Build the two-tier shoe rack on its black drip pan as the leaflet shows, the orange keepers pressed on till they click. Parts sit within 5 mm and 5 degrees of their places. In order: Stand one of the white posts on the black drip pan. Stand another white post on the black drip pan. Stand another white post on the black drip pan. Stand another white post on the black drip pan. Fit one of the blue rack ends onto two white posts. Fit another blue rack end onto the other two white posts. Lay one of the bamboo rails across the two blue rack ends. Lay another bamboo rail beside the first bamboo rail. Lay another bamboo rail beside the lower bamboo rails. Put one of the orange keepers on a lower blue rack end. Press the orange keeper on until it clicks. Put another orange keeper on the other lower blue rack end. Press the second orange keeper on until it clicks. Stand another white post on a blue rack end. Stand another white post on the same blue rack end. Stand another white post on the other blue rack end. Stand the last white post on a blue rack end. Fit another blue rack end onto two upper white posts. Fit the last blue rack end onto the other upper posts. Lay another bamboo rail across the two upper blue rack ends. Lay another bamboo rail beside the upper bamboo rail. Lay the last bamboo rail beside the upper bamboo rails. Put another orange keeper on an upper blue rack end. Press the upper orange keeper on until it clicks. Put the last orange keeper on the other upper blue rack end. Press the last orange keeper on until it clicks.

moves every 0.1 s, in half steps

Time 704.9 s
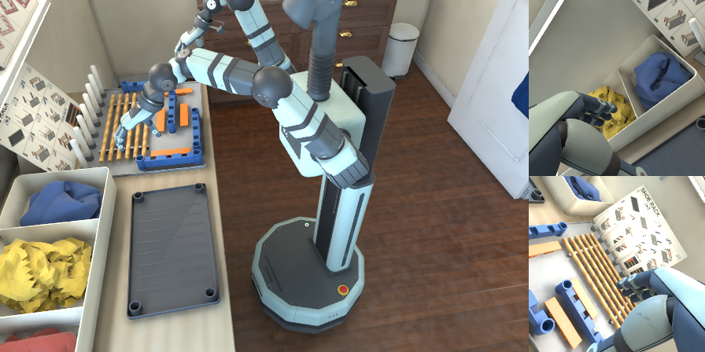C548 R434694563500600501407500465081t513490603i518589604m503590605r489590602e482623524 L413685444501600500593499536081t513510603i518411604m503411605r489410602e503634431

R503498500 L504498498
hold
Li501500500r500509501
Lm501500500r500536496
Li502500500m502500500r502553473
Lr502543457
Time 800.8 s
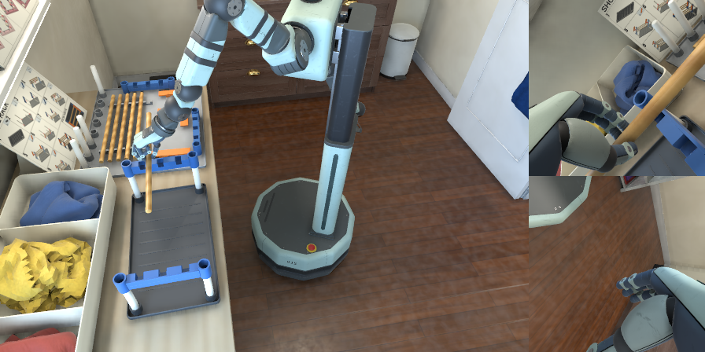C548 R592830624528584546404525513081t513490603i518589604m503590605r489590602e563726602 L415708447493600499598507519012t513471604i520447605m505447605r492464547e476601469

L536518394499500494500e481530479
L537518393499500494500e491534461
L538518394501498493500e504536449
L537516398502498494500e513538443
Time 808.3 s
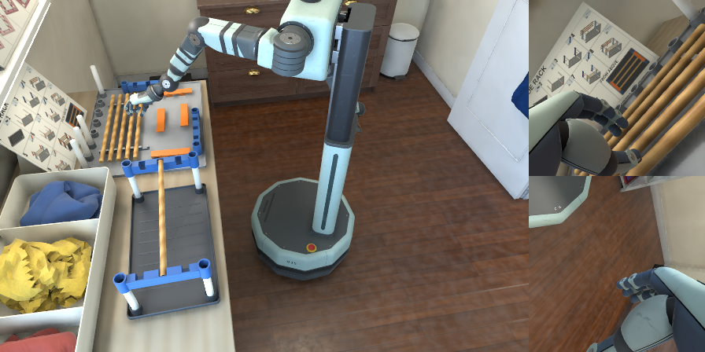C548 R592830625528584546404525513081t513490603i518589604m503590605r489590602e563726602 L373748550468594495593533514025t512479604i520442605m506442606r492466556e449656536

hold
L501498496
hold
L501498496
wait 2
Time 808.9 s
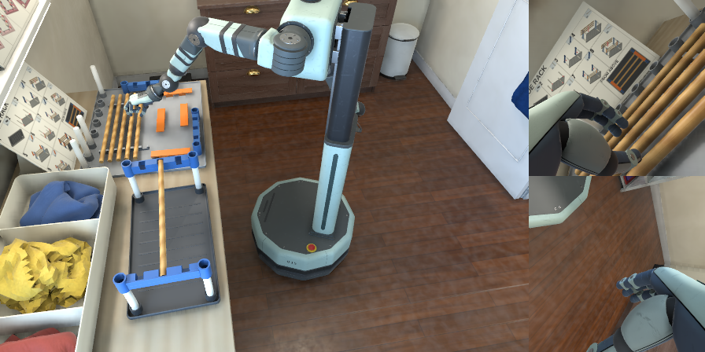C548 R592830625528584546404525513081t513490603i518589604m503590605r489590602e563726602 L373748549468594495593533514025t512479604i520442605m506442606r492466556e449656536

L501512498t500499500m500502500
L503526500t501498499m500502499
L503534500t501493499i500502500m499504499r500500499
L503534500t500499500m499500500r500500499
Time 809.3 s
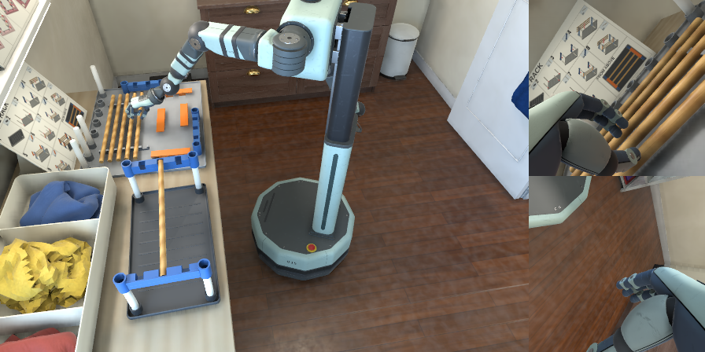C548 R592830625528584546404525513081t513490603i518589604m503590605r489590602e563726602 L373752549468594495593533514021t513477604i520442605m505444605r492466556e450660536

L503532500t500498500i500501500m500501500
L501526498t500503500m500499500r500500501
L501518498t500502500r500500501
L503512497
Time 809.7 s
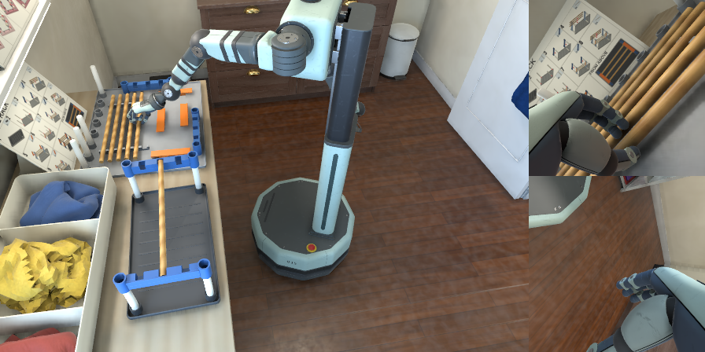C548 R592830625528584546404525513081t513490603i518589604m503590605r489590602e563726602 L373758549468594495593533514021t513477604i520443605m505444605r492466556e450666536

L503506497
L501502498
hold
hold
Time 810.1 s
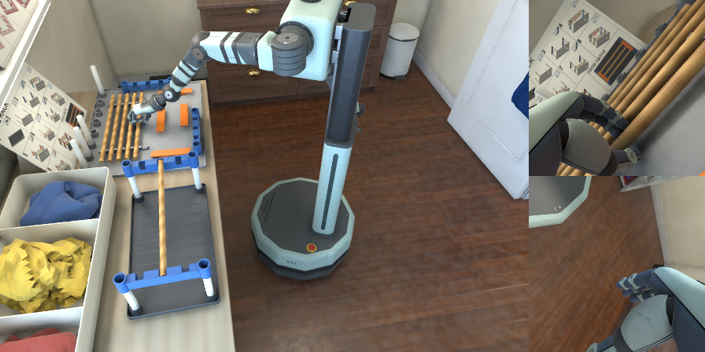C548 R592830625528584546404525513081t513490603i518589604m503590605r489590602e563726602 L373759549468594495593533514022t513478604i520443605m505444605r492466556e450668536

hold
hold
hold
L503498500
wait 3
Lt500498500i500502500m500503500
Lt500497500i500504500m500504500
Lm500504500
Lt500497500i500504500m500499500
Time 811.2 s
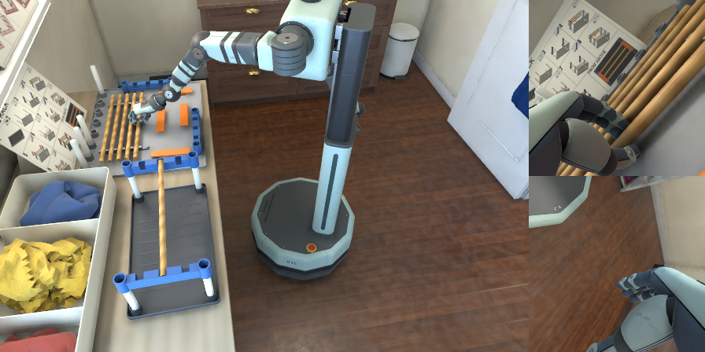C548 R592830625528584546404525513081t513490603i518589604m503590605r489590602e563726602 L373759549467594495593533514017t513475604i520446605m505446605r492466556e451667536

Lt500497501i500499500
hold
Lt500496500
Lt500495500
Lt500496500
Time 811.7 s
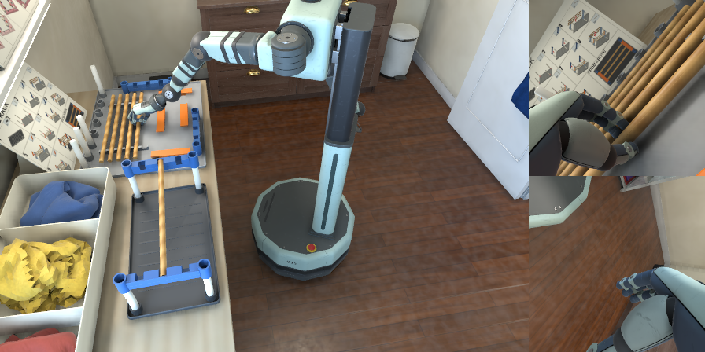C548 R592830625528584546404525513081t513490603i518589604m503590605r489590602e563726602 L374759549468594495593533514014t513471605i520445605m505444605r492466556e451667536

Lt500496498i500502499m500502499r500500499
Lt501492497i499505499m500505499r500500498
Lt501489496i499507499m500507498r500500497
Lt501489496m500506498
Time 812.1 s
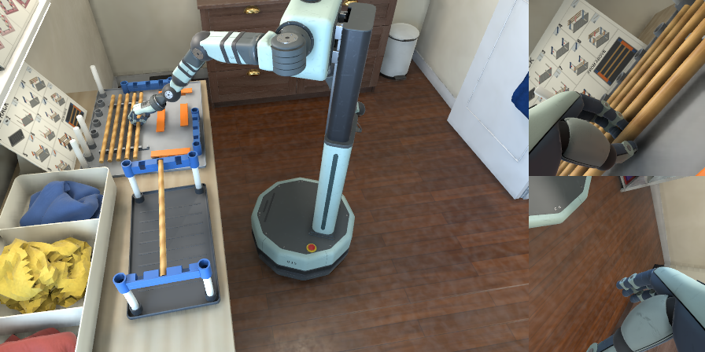C548 R592830625528584546404525513081t513490603i518589604m503590605r489590602e563726602 L374759549468594495593533514012t513470604i519446605m505446605r492466554e451668536

Lr500500498
Lt501488496r500500498
Lt501489496r500500498
Lr500500498
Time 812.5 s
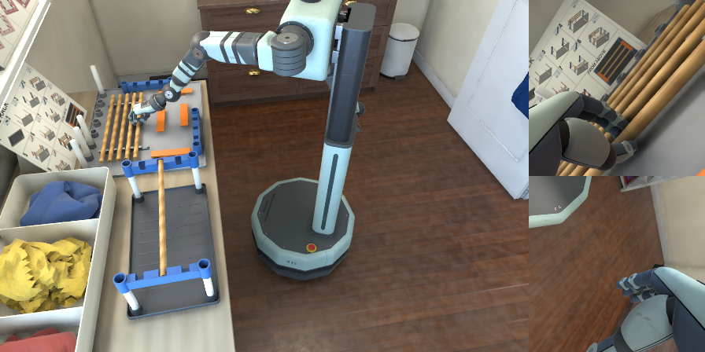C548 R592830625528584546404525513081t513490603i518589604m503590605r489590602e563726602 L374759549468594495593533514012t513470604i520446606m505446605r492466551e451668536

L501486498
L501464498i500506498r500500498
L502440494
L506426487
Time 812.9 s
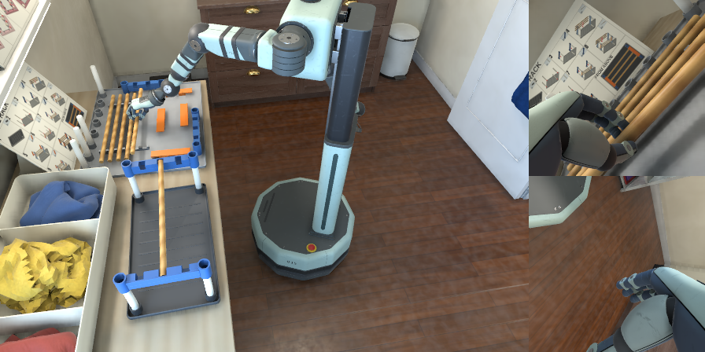C548 R592830625528584546404525513081t513490603i518589604m503590605r489590602e563726602 L374751549467594495593533514011t513470604i520446605m505446605r492466549e450661536

L510418469500500497500r500499499
L516416446499498494500
L520412428501498493500
L521412421501500493500r500499499
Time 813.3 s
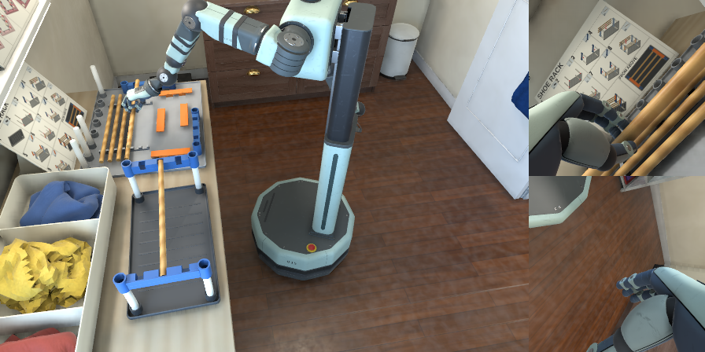C548 R592830625528584546404525513081t513490603i518589604m503590605r489590602e563726602 L377733538471596495594530515011t513470604i520446605m505446605r492465548e449639530

L521414419501500493500
L524420418502498491500
L525426414502498491500
L527432408501498493500
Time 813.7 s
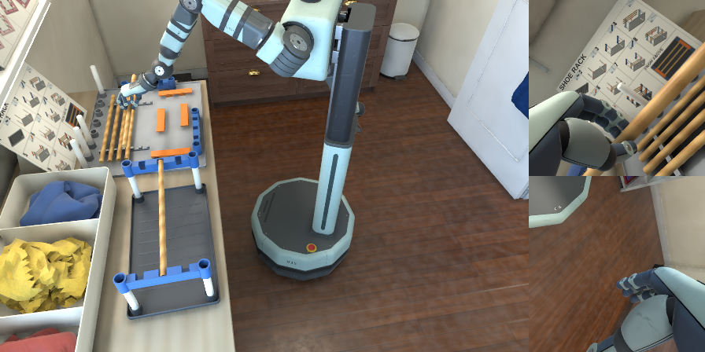C548 R592830625528584546404525513081t513490603i518589604m503590605r489590602e563726602 L382717521476597496596524516011t513470604i520446605m505446605r492464547e452619517

L528440404501500493500
L529448399501500493500e532442430
L530458395501498493500e533452426
L530466395501498493500e531462422
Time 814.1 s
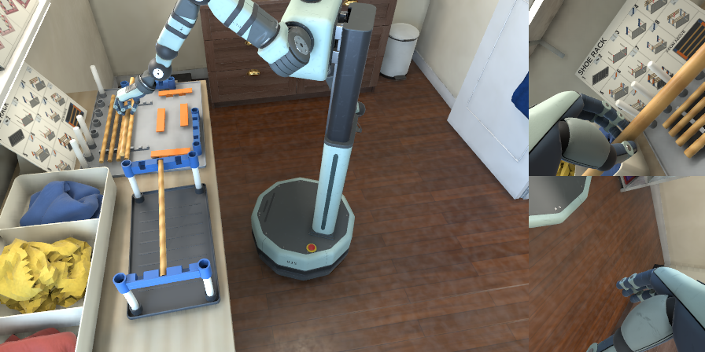C548 R592830625528584546404525513081t513490603i518589604m503590605r489590602e563726602 L388708500481598496597519517011t513470604i520446605m505446605r492464547e459607502

L531472393501498493500e532472417
L532480389501500493500e534478419
L534488390502500491500e532488420
L532492389501498493500
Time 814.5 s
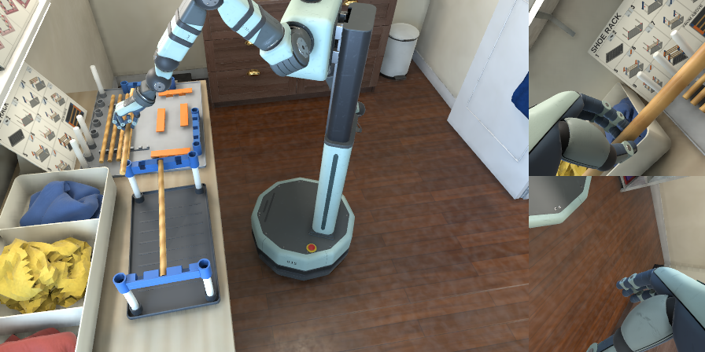C548 R592830624528584546404525513081t513490603i518589604m503590605r489590602e563726602 L394704477487599497597514518011t513470604i520446605m505446605r492464547e465602485

L532500389501498493500
L532506389501498493500
L534512390501500493500
L532514392501500493500
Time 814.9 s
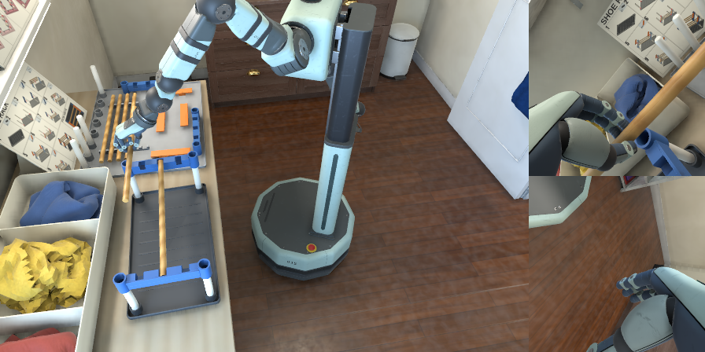C548 R592830624528584546404525513081t513490603i518589604m503590605r489590602e563726602 L401706454492600498598508518011t513470604i520446605m505446605r492464547e471604471

L532516392501498493500
L532514392502498494500
L534514393502498494500
L534514393501498493500
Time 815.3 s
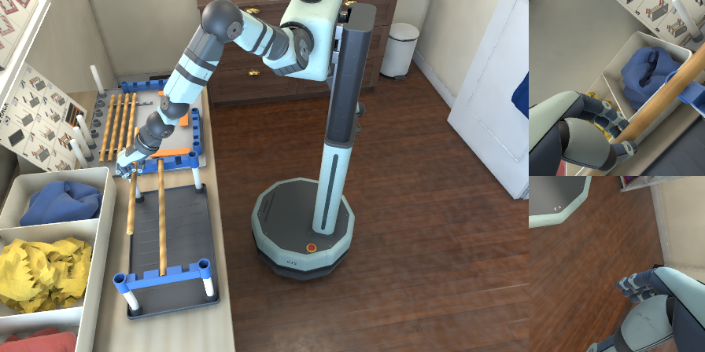C548 R592830624528584546404525513081t513490603i518589604m503590605r489590602e563726602 L407709435496600500598504519011t513470604i520446605m505446605r492464547e475609459

L533516395499498494500e508536460
L530514401499500494500e500540466
L526512415499500494500e501538467
L520508438e503530474
